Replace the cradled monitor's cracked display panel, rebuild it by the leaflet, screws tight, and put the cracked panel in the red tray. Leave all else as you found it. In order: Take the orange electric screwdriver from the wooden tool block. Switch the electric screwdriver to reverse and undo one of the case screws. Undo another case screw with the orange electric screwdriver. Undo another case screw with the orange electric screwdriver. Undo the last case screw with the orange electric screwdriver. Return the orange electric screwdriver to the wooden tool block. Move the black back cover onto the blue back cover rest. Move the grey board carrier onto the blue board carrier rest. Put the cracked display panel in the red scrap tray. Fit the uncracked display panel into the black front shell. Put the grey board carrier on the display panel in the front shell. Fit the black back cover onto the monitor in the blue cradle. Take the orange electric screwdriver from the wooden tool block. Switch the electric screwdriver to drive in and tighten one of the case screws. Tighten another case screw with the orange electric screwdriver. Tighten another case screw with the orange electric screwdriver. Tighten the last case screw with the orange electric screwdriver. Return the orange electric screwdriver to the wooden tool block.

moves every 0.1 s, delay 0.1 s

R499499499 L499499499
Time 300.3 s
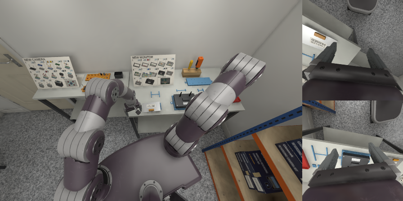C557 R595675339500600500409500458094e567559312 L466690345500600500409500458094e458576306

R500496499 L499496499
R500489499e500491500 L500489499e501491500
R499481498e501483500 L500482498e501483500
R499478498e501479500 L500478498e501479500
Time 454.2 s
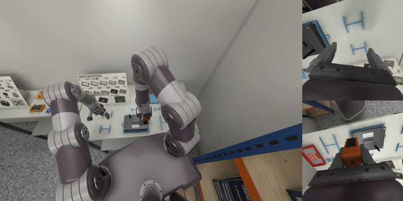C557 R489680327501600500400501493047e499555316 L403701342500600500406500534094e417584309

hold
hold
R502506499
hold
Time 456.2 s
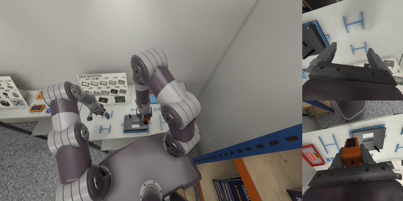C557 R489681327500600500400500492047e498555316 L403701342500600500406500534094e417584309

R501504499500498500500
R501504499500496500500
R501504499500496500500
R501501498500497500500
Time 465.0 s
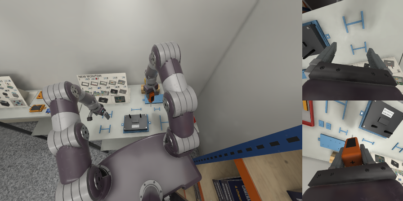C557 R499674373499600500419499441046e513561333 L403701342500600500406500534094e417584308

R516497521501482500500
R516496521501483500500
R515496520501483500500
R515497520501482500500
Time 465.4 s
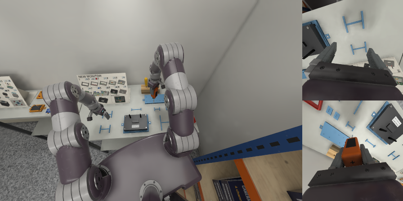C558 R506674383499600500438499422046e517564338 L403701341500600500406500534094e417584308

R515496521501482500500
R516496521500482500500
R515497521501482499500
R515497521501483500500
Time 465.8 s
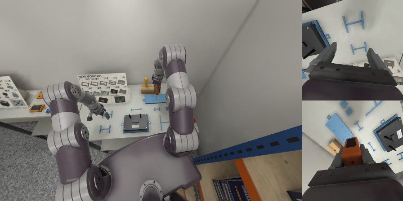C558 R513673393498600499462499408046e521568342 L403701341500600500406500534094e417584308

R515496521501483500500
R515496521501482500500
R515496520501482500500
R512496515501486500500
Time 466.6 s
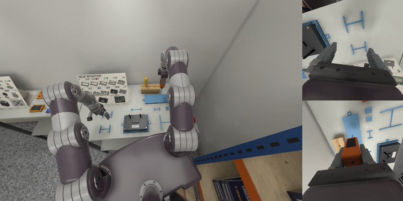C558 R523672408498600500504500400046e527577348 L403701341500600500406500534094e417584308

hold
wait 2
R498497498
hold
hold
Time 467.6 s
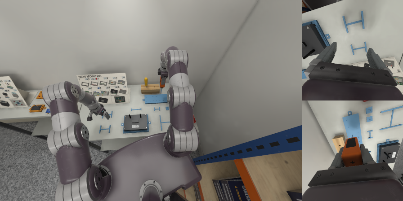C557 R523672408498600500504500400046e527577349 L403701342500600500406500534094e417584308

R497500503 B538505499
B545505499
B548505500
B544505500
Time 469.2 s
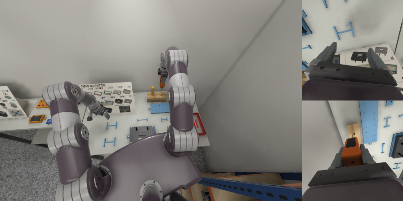C558 R523672408498600500504500400046e527577348 L403701341500600500406500534094e417584308

R499501496
R498505493500500499500
R498506493
R499507494
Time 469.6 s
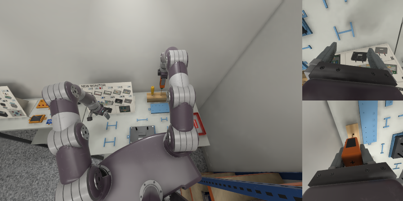C558 R522673407499600500504500400046e527577348 L403701341500600500406500534094e417584308

R500511496
R500516497
R500523498
R500528499
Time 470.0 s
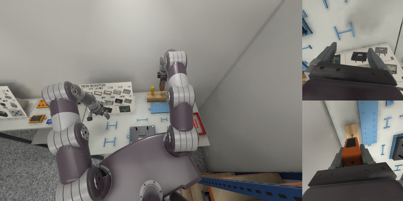C557 R522679406499600500504500400046e526580350 L403701341500600500406500534094e417584308

R500525498
R500518498
R499509498
R499503499
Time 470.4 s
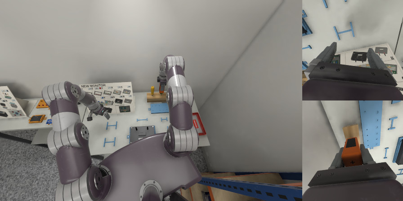C558 R522691405499600500504500400046e526588352 L403701341500600500406500534094e417584308

R500500498
hold
hold
hold
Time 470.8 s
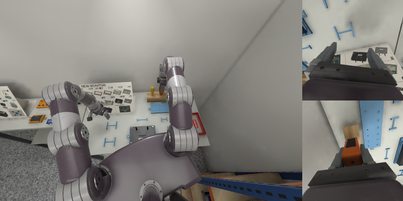C557 R522692406499600500504500400046e526589353 L403701341500600500406500534094e417584308

R500500499500500500520
hold
hold
hold
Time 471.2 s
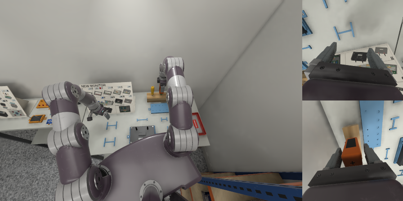C558 R522692406499600500504500400066e526589353 L403701341500600500406500534094e417584308

R499498498
hold
R500497498
R500496498
R500487498
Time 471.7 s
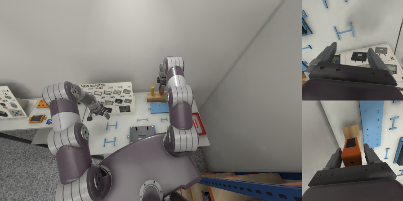C558 R522692405499600500504500400066e526589352 L403701341500600500406500534094e417584308

R500475498
R500467499500500499500
R501466499
R505471499
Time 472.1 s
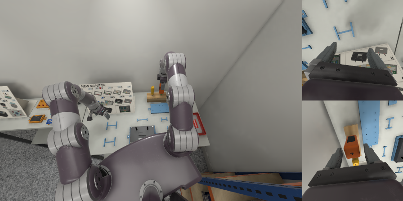C558 R522681405500600500504500400066e526582350 L403701341500600500406500534094e417584308

R511482499
R521489500
R533491501
R535491501500500501500
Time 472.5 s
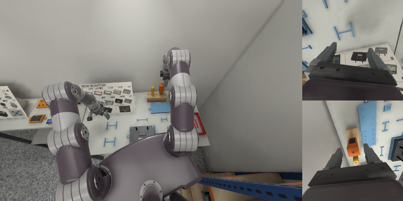C557 R528674406500600500504500400066e530577348 L403701342500600500406500534094e417584308

R528493500
R517496499
R506498499
hold
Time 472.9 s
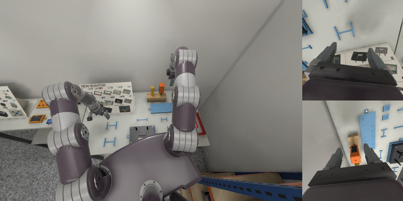C557 R540672406499600500504500400066e536577348 L403701342500600500406500534094e416584308

hold
hold
hold
hold
hold
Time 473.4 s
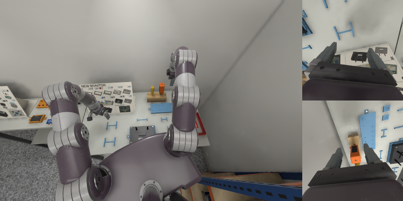C558 R540672406499600500504500400066e536577348 L403701341500600500406500534094e417584308

hold
hold
hold
hold
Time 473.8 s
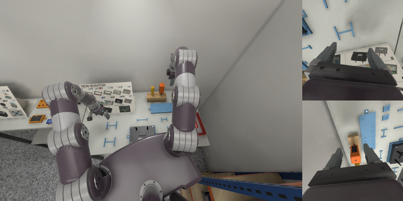C558 R540672407499600500504500400066e536577348 L403701341500600500406500534094e417584308

hold
hold
hold
hold
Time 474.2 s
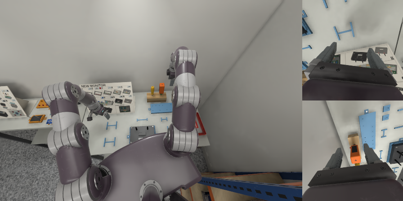C558 R540672407499600500504500400066e536577348 L403701341500600500406500534094e417584308

done
